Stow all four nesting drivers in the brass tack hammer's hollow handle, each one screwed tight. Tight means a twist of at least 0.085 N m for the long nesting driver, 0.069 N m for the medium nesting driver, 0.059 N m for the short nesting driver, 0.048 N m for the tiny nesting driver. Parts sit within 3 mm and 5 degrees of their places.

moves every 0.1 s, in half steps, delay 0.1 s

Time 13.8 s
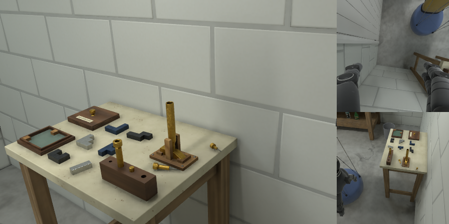C524 R559538318499600500418500557152t500408677i515590678m485590678e518420220

R497496499
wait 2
R496498498
R496500498
R498500497503500501500
R499500496
R498500494504500502500
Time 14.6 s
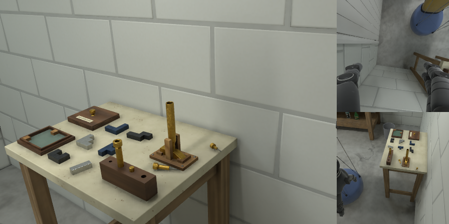C524 R559539317499600501418499557152t500408677i515590678m485590678e518421218

R498502497504500502500
R499504496504500502500
R498504494504500502500
R498504494504500502500
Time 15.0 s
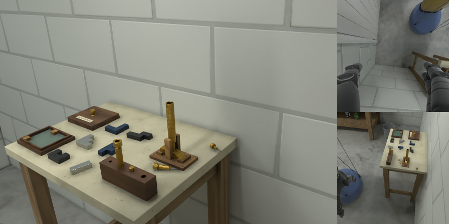C524 R560540316497600504418495557152t500408677i515590678m485590678e519424215

R498504494506498501500
R498506494507498503500
R498508494507500503500
R498510494507500503500
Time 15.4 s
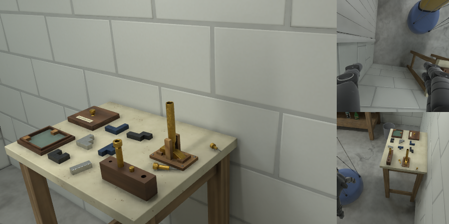C524 R560542315495600508417491556152t500408677i515590678m485590678e520429210

R498512494508498505500
R497512495508498505500
R498512497508498505500e511542474
R496514498508498505500e512546475
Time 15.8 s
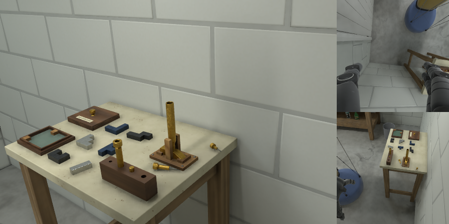C524 R560546314491599514417485554152t500408677i515590678m485590678e521437204

R496516501508498505500e510544472
R494518502510498505500e510546475
R495518503510496505500e510546475
R493520504510496505500e512552478
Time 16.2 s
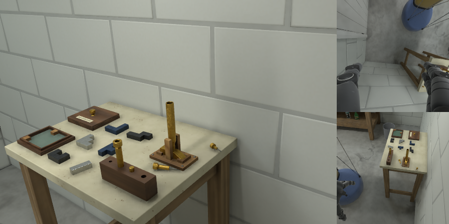C524 R560550315487597521417478551152t500408677i515590678m485590678e523446198

R491520508510496505500e515556479
R490520511510496505500e513556480
R490522514510496505500e513554484
R488524518513494506500e513560484
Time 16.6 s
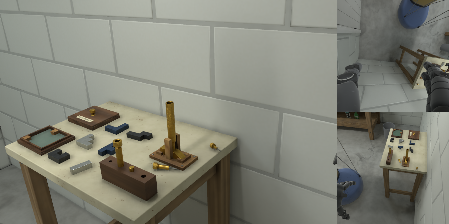C524 R558555317482594528416470546152t500408677i515590678m485590678e526458194

R487522520513492506500e515562486
R485524521513492506500e515564490
R483524525513492506500e516562495
R482524528512490504500e517562496
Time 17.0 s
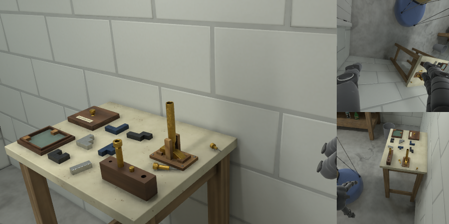C524 R556561322475590536416462538152t500408677i515590678m485590678e529471191

R481526529512490504500e517562501
R477526534512488504500e518564502
R475524538514488503500e516560506
R474524541514486503500e518560512
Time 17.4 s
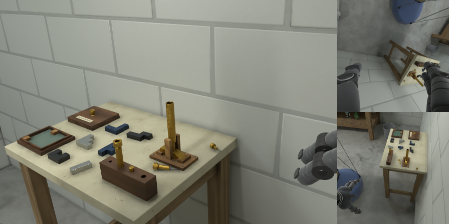C524 R551567329469585542414456526152t500408677i515590678m485590678e533485192

R472522542514486503500e517558515
R470522546514486503500e518558520
R466520551514484503500
R464518555514482503500
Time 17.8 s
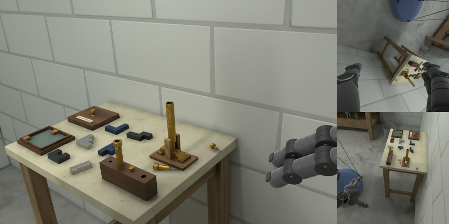C524 R545573339462580547413452511152t500408677i515590678m485590678e537499197

R462516556516482502500
R460512559514482500500e520548535
R457510562514482500500e522546541
R451508568514480500500e526546550
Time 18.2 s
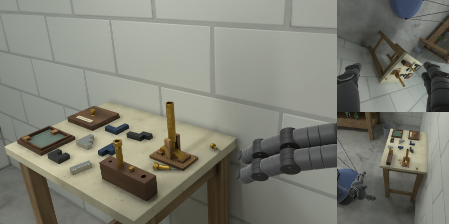C524 R537576352454574549413450494152t500408677i515590678m485590678e542511206

R451508568514480500500e525544553
R452502565515480497500e521538551
R447500565515480497500e522536555
R445498567515478497500e522528560
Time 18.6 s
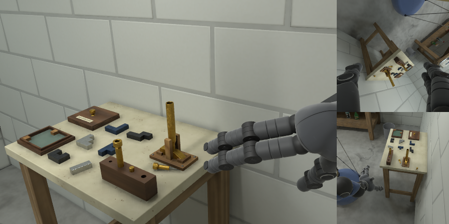C524 R526578367447569549416453475152t500408677i515590678m485590678e548520219

R443496566515478497500e523524564
R443492566514478496500e519526566
R442492564514478496500e519520569
R440492563513476494500e518512572
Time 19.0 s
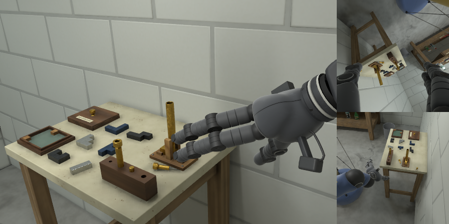C524 R514578382440565546421459455152t500408677i515590678m485590678e553525235

R438492559513476494500e517510575
R437492558513476494500e515502571
R436490556513476491500e514498572
R436488551512476490500e512496578
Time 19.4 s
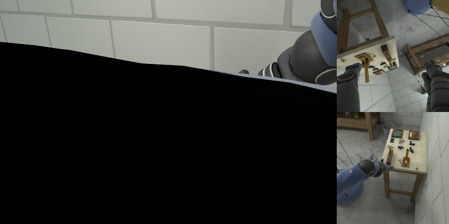C524 R500576395434564540430467437152t500408677i515590678m485590678e556526252

R435488550512476490500e510490574
R436488549512476490500e509484576
R438488545511476488500e507480577
R439488542511476488500e505478578
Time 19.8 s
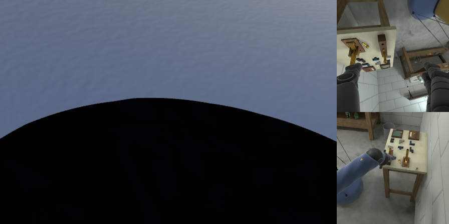C524 R488575405432565534440478424152t500408677i515590678m485590678e558524266

R440488539510476489500e502472573
R442488535508476487500e499468572
R445488533510476486500e498462570
R446490530510476486500e496460572
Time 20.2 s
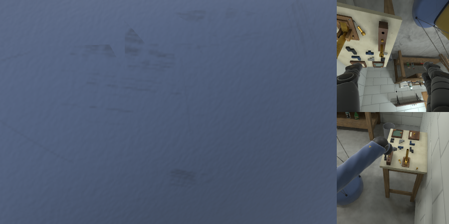C524 R474573415433570526456491411152t500408677i515590678m485590678e558515287

R448490527507476486500e494454571
R451492524507476486500e493452569
R455492522507478486500e491456563
R458490523509478485500e487450561
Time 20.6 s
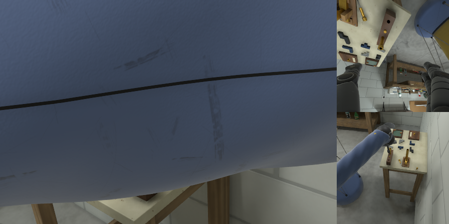C524 R463571421436575518473501404152t500408677i515590678m485590678e556505303

R460494519506478484500e487450561
R466492517506478484500e484444556
R468496514506478484500e478446555
R470494512506480484500e478448550
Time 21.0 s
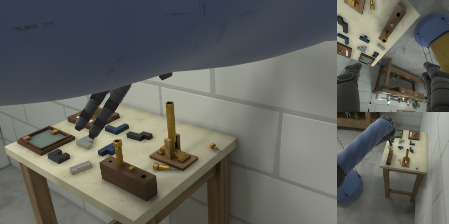C524 R456571425443581512491508401152t500408677i515590678m485590678e552493316

R474494512506480484500e475446550
R479496511504482483500e474444548
R480496510504482483500e473444544
R484494508505482485500e474444536
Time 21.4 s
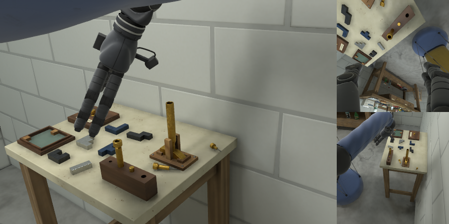C524 R451571427450586508505512401152t500408677i515590678m485590678e548483325

R487494509505482485500e472444535
R490496507504484483500e469448537
R492496505504484483500e470448531
R494494506502484484500e471450529
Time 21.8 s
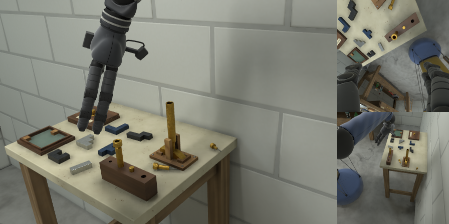C524 R449571429461592504522514403152t500408677i515590678m485590678e539467335

R499494506502486484500e468452528
R501494504502488484500e469452525
R501494504502488484500e469454522
R502494503503488486500e470458520
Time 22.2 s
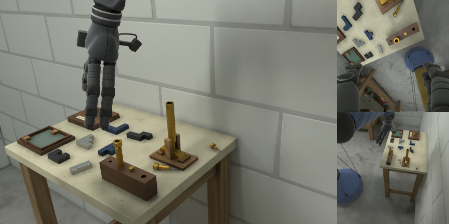C524 R450570430471596502534512407152t500408677i515590678m485590678e532456340

R502492503501488487500
R505492504501488487500e469458518
R507494503501490487500e468458516
R507492503501492487500
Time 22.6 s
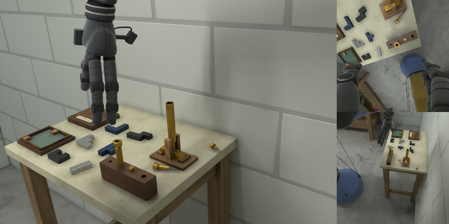C524 R452569431480598501544510411152t500408677i515590678m485590678e525446344

R507492503500492488500e474470515
R509490503500492488500e473468513
R507490503501492490500e476472511
R506492501501494490500e478476510
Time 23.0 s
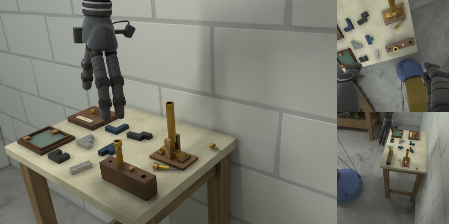C524 R454568432489599500550506414152t500408677i515590678m485590678e520439346

R506492501501494490500e479478509
R506494501500494493500e481482508
R506492501500494493500
R506492501500496493500
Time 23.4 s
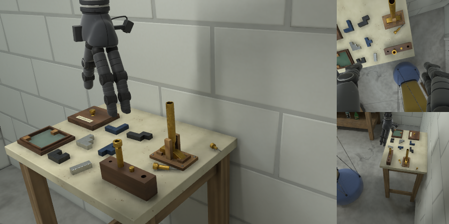C524 R456567432494600500554503416152t500408677i515590678m485590678e515434348

R506494501500498493500e487488506
R503494501499498496500
R500494500501496497500
R500496500501498497500
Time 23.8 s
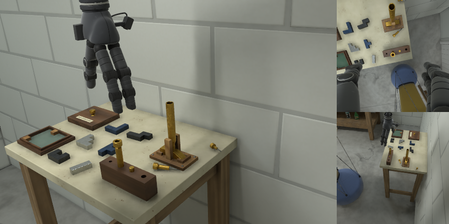C524 R458566433498600500556501417152t500408677i515590678m485590678e513432348

R500496500e491494504
R498496501499500498500e492494503
R497496499e499502503
hold
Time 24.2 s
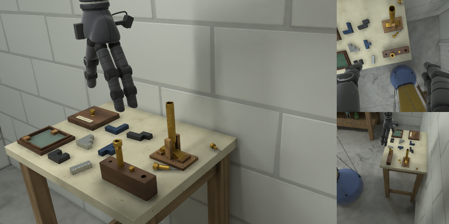C524 R458565433500600500557500418152t500408677i515590678m485590678e511431348

hold
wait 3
R494496499
hold
R494496499
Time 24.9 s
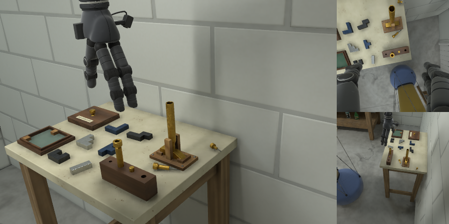C524 R458565433500600500557500418152t500408677i515590678m485590678e511431348

hold
hold
R495528496502464499500t500502500i500498500m500498500
R492558491502428499500t500511500i500489500m500489500
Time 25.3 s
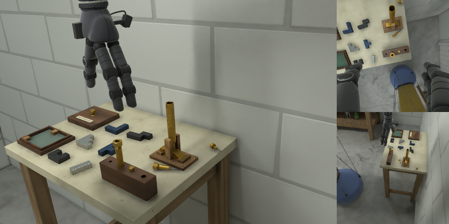C524 R458565433500600500557500418152t500408677i515590678m485590678e511430348

R492566488500420500500t500512500i500488500m500488500e494516523
R493556490500426500500t500510499i500489499m500489499
R493544493502446499500t500508499i500490499m500490499
R494534494502466499500t500507500i500489500m500489500
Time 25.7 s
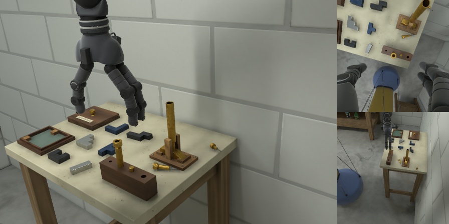C524 R457580431500600500594500466132t500422677i515576678m485576678e509434354

R495524496500484500500t500506500i500488500m500488500
R498516497500496500500t500506500i500488500m500488500
R499506498t500507500i500488500m500488500
Rt500508500i500488500m500488500
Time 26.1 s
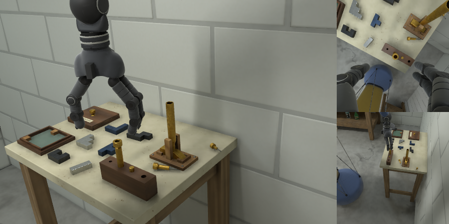C524 R457585430500600500597500477109t500430677i515561678m485561678e509436356

Rt500509500i500488500m500488500
Rt500509500i500488500m500488500
Rt500509500i500488500m500488500
Rt500509500i500488500m500488500
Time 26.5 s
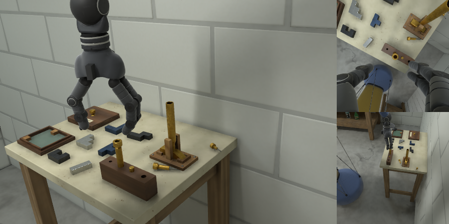C524 R457585430500600500597500477084t500441677i515547678m485547678e509436356

Rt500509500i500488500m500488500
Rt500511500i500495500m500495500
Rt500512500i500495500m500495500
Rt500512500
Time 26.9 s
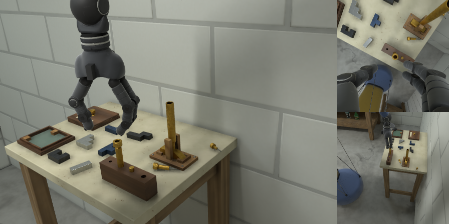C524 R457585430500600500597500477060t500453677i515536678m485536678e509436356

Rt500507500i500499500m500499500
Rt500504499i500495499m500495499
Rt500502500i500499500m500499500
Rt500503500i500498500m500498500
R498508504t500501500
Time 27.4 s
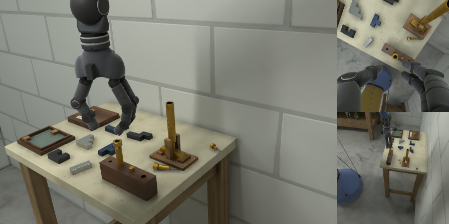C524 R457585430500600500597500477046t500463676i515532678m485532678e509436356

R504530514t500505500i500496500m500496500e515542516
R508548519t500505500i500495500m500495500e529570522
R509556518e522566524
R506548513t500505500i500497500m500497500
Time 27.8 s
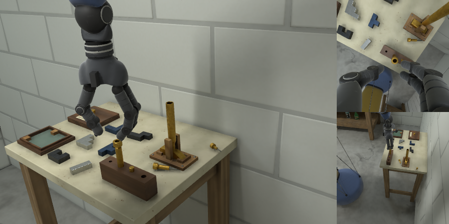C524 R458593433500600500597500477038t500468676i515528678m485528678e513447360

R498534504t500502500i500499500m500499500
R496520501t500508498i500494499m500494499
R497510499t500501500i500499500m500499500
Rt500505499i500496499m500496499
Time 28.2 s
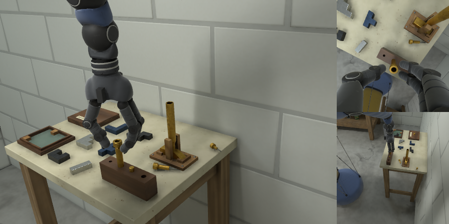C524 R459600434500600500597500477028t500474676i515524677m485524677e513451362

Rt500499501i500502501m500502501
hold
Rt500503501i500497501m500497501
Ri500495500m500495500
Rt500505500i500494500m500494500
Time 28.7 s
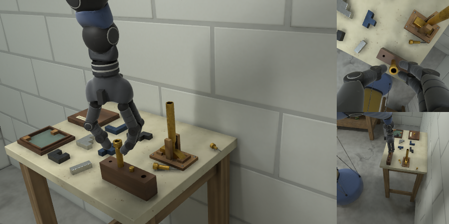C524 R459601435500600500597500477025t500475677i515523678m485523678e513451362

Rt500505500i500494500m500494500
Rt500505500i500495500m500495500
Rt500505500i500498500m500494500
Rt500499500m500494500
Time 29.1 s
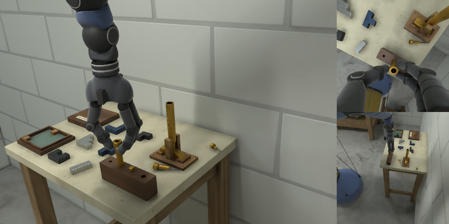C524 R459601435500600500597500477014t500480677i515518679m485516678e513451362

Ri500500499m500498499
Rt500506498i500494498m500497498
Rt500512496i500492497m500496498
hold
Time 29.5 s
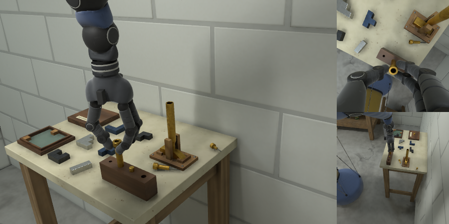C524 R459601435500600500597500477012t500481677i515517678m485514678e513451362

Rt500511496i500491497m500494498
Rt500510496
R497490499
R497478499
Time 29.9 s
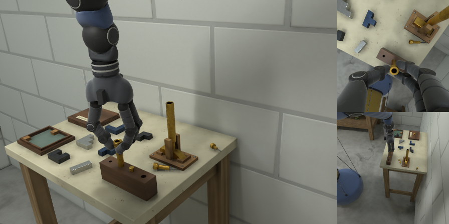C524 R459601434500600500597500477010t500482676i515517678m485513678e513451362

R497464499
R498448501500498500500
R504434507500492500500t500510496i500490496m500494497
R517424515500484500500t500511496i500488496m500493497
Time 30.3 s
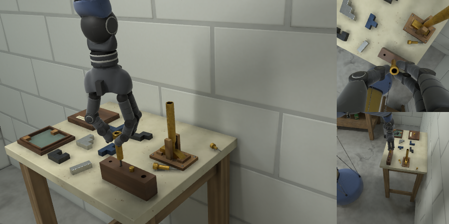C524 R459592435500600500598500478010t500483676i515517678m485513678e513444358

R532418524499476498500t500513495i500487496m500492497e485450477
R546414534497466499500e479446478
R552412540498460501500e476448482
R556410545498456501500
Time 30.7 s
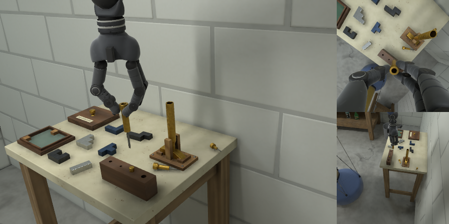C524 R468574441500600500600500500009t500483676i515517679m485512677e509432352

R557414544497456499500
R557424544499460498500
R557440544500466500500
R556460542500472500500
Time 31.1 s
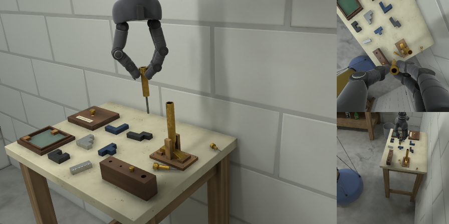C524 R481556451499600498595501531009t500483676i515517679m485512677e502423351

R548482538499480498500
R537498531499488498500
R523508521502492499500
R509510506
